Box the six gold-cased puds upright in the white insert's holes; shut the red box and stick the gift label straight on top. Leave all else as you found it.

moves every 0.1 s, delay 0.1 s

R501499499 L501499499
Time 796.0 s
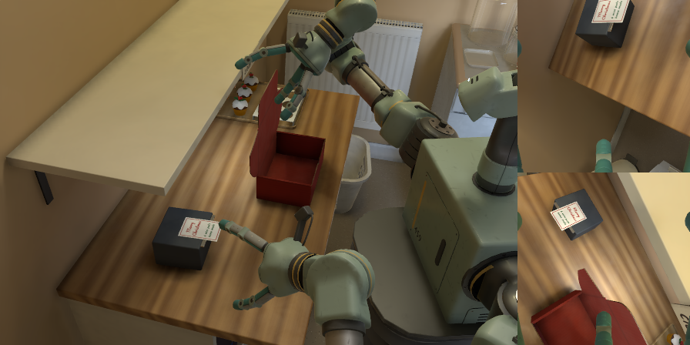C539 R507626476429566474461494592142t500418647i571541647m429541647e550633544 L500665397448556564583519552142t500582647i571459647m429459647e537653293

R501497499 L501497499
R501492499e499494500 L501492499e500495500
R502485499e499487500 L501485500e500488500
R502477499e499479500 L502477500e500480500
R502471500e499474500 L502472500e500474500
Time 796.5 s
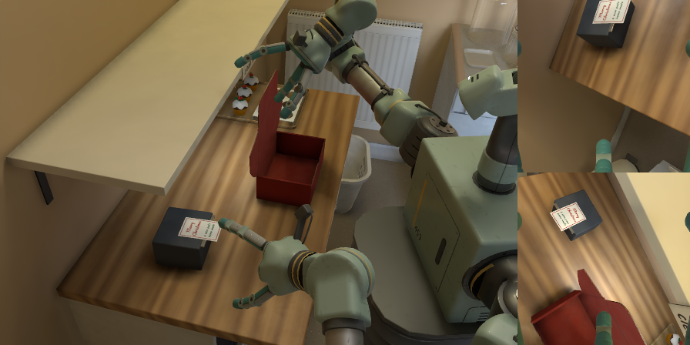C539 R507623476429566474460494592142t500418647i571541647m429541647e550630544 L500662397448556564583519552142t500582647i571459647m429459647e537650293

R502466500e499469499 L502466499e500469500
R501463499e498467498 L501463499e499466500
R501467499e498470498 L501467499e500470500
R501470499e498473499 L501470500e499473501
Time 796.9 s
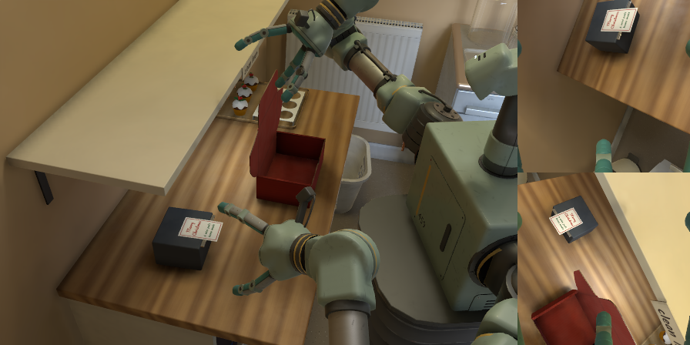C539 R508613476429566474461494592142t500418647i571541647m429541647e550619543 L500651397448556564583519552142t500582647i571459647m429459647e537639293

R501471499e499473500 L501472500e500474500
R501470499e499472500 L501471500e500473500
R502469499e499471500 L501469499e500471500
R502470499e499472500 L502470499e500472500
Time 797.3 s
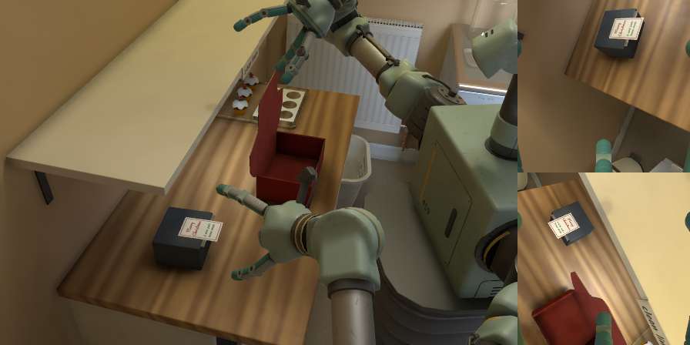C539 R507603476429566474461494592142t500418647i571541647m429541647e550610543 L500642397448556564583519552142t500582647i571459647m429459647e537630294

R502469499e499472500 L502469499e500472500
R501471499e499473500 L502472499e500474500
R501471499e499473500 L501471499e500473500
R501471499e499473500 L501471499e500473500
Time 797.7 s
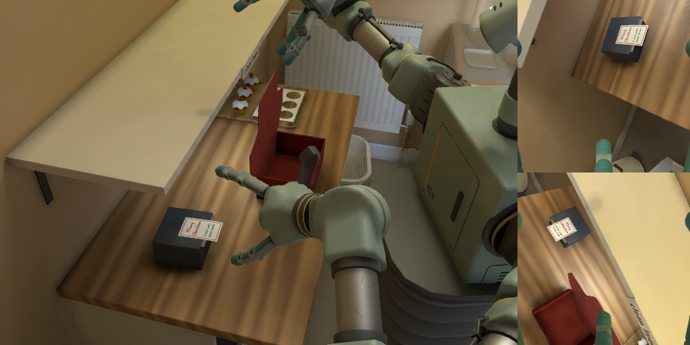C539 R507594476429566474461494592142t500418647i571541647m429541647e550601543 L500632397448556564583519552142t500582647i571459647m429459647e537621293

R502472499e499474500 L501472499e500474500
R502476500e500477501 L501476500e500477500
R502482500e500482502 L502483500e500482499
L502490500
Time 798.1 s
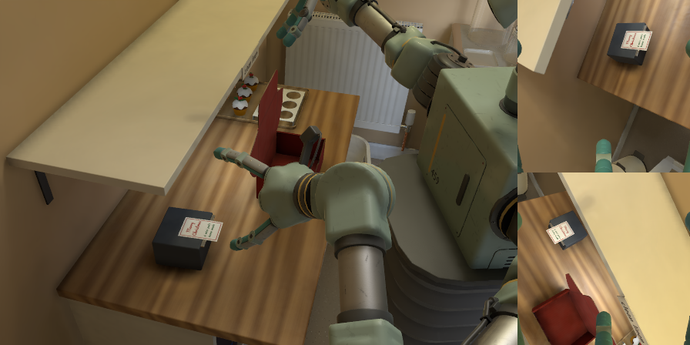C539 R507586476429566474460494592142t500418647i571541647m429541647e550593544 L500624397448556564583519552142t500582647i571459647m429459647e537613293

hold
hold
hold
hold
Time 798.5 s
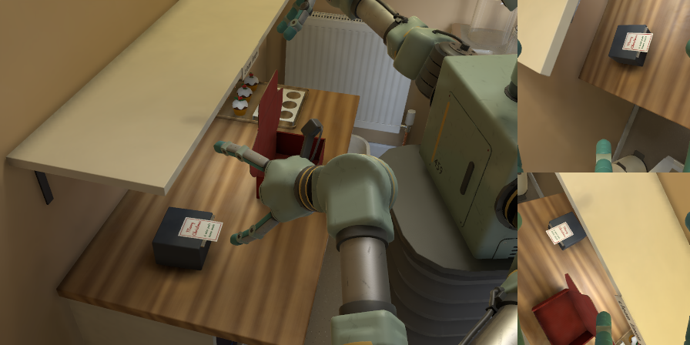C539 R507584476429566474461494592142t500418647i571541647m429541647e550592544 L500623397448557564583518552142t500582647i571459647m429459647e537612293

hold
hold
B499498500
B496492501
B492484502
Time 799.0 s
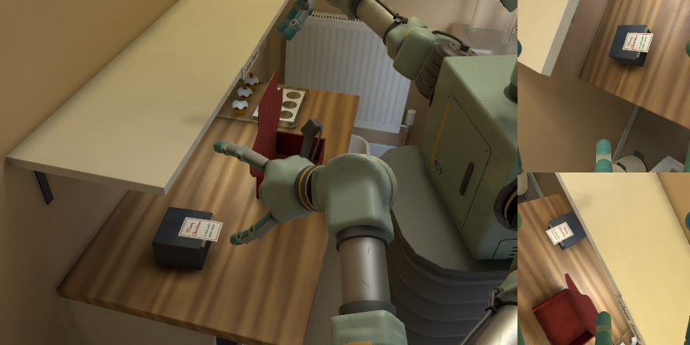C539 R507584476429566474461494592142t500418647i571541647m429541647e551592545 L500623397448556564583518552142t500582647i571459647m429459647e537611294

B488476503
B484468503
B480461503
B477454504
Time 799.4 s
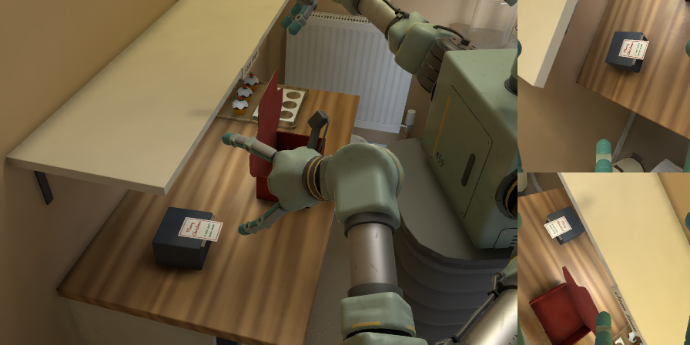C539 R512584486430566473460494591142t500418647i571541647m429541647e555592558 L505623407447556564583518553142t500582647i571459647m429459647e543611307

B474448505
B472443506
B470440506
B468437506
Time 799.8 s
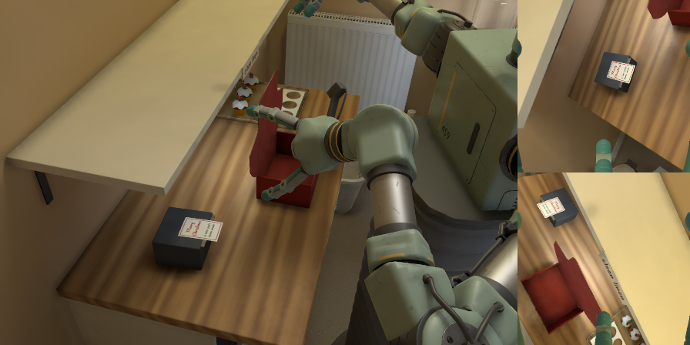C539 R520584508430566472458494591142t500418647i571541647m429541647e562591580 L514623428446556563582518554142t500582647i571459647m429459647e555611329

B467435506
B467433507
B467433507
L500499500 B467435506
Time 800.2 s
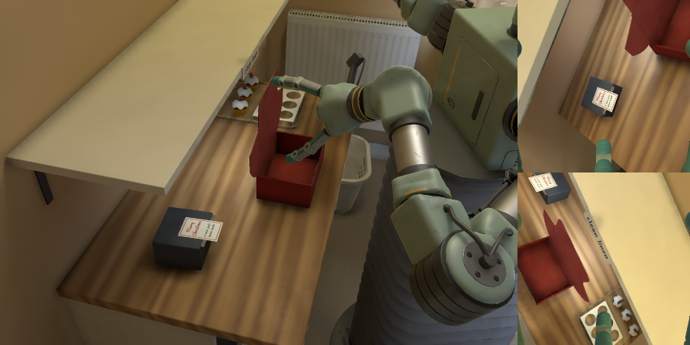C539 R530584534430566471457494590142t500418647i571541647m429541647e570591607 L526623455445556562581519555142t500582647i571459647m429459647e568611356

B468437506
R501498497 B470440506
B472445506
B475450505
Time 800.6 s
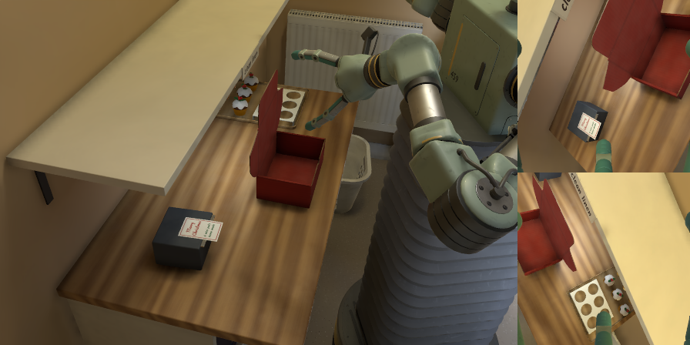C539 R538584560431565469455494589142t500418647i571541647m429541647e577591632 L535623480444557561580519557142t500582647i571459647m429459647e580611381

B478456504
B481462504
B484470503
B488477502
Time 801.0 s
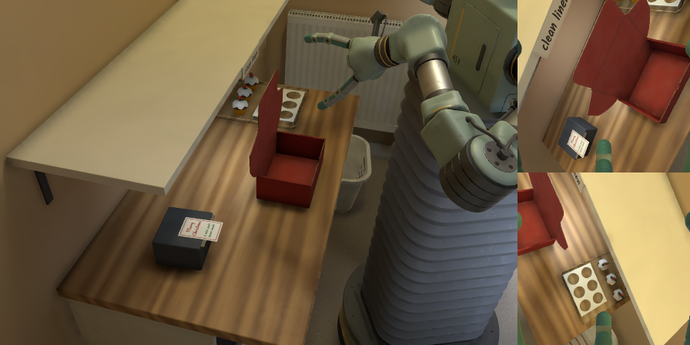C539 R544584577431566468454495589142t500418647i571541647m429541647e581591648 L542623498443557560579519558142t500582647i571459647m429459647e587612397

B493485501
B497493501
hold
hold
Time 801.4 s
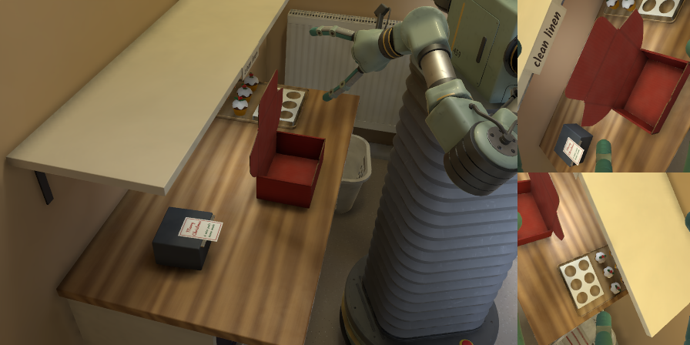C539 R546584583431565468454495588142t500418647i571541647m429541647e582591652 L544623503443556560579519558142t500582647i571459647m429459647e589612401

hold
hold
hold
hold
